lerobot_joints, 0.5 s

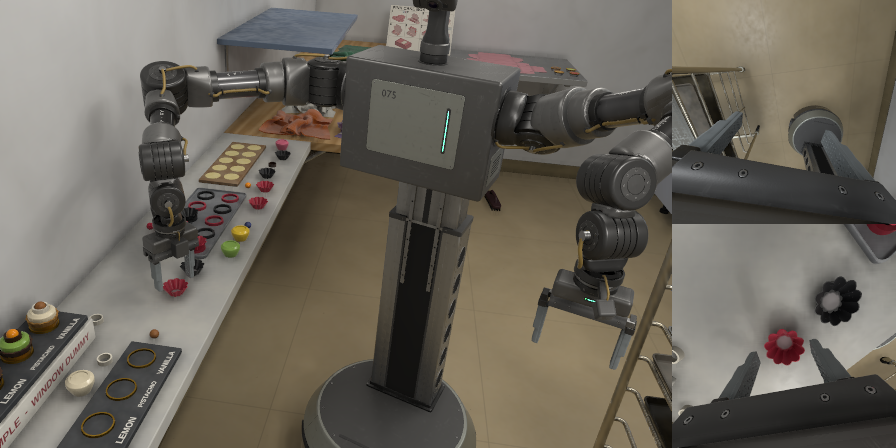R joints 90 49 -111 97 -69 -2 62, 503 -387 892, 0 0 -100, -97 26 1, 70. L joints -46 131 29 109 -58 18 140, 474 442 1045, 0 0 -100, 0 -100 0, 110. Torso joints 787. Base. Camera 1325 421 1644, -79 -39 -47, -47 88 6
{"right_j1.pos": 90.2, "right_j2.pos": 49.4, "right_j3.pos": -111.3, "right_j4.pos": 96.7, "right_j5.pos": -69.1, "right_j6.pos": -2.1, "right_j7.pos": 61.9, "right_grip.pos": 63, "left_j1.pos": -45.9, "left_j2.pos": 131.5, "left_j3.pos": 28.8, "left_j4.pos": 108.9, "left_j5.pos": -57.7, "left_j6.pos": 18.3, "left_j7.pos": 140.4, "left_grip.pos": 100, "t1.pos": 787.4, "forward.pos": 0.0, "left.pos": 0.0, "turn_left.pos": 0.0}

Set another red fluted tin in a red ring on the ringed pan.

{"right_j1.pos": 87.7, "right_j2.pos": 49.1, "right_j3.pos": -111.5, "right_j4.pos": 95.5, "right_j5.pos": -66.9, "right_j6.pos": -3.6, "right_j7.pos": 61.0, "right_grip.pos": 45, "left_j1.pos": -46.0, "left_j2.pos": 131.5, "left_j3.pos": 28.9, "left_j4.pos": 108.8, "left_j5.pos": -57.7, "left_j6.pos": 18.3, "left_j7.pos": 140.4, "left_grip.pos": 100, "t1.pos": 787.5, "forward.pos": 0.1, "left.pos": 0.0, "turn_left.pos": 0.0}
